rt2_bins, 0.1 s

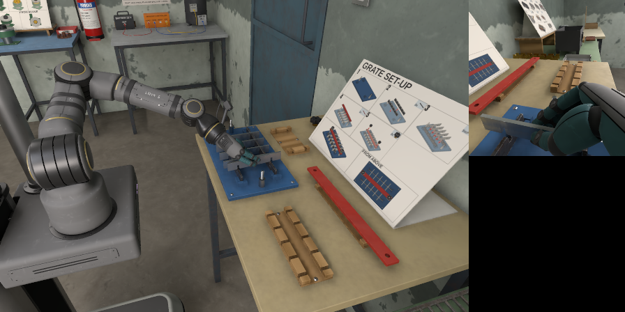R 507 57 918, 75 -4 -66, -4 -100 1, 0, tips 13 31 104, 20 43 105, 6 45 105. Base. Camera 260 -592 1408, 23 79 -57, 96 -28 -1

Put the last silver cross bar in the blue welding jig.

0 128 128 128 128 128 128 255 128 128 128 128 128 128 128 128 128 128 128 128
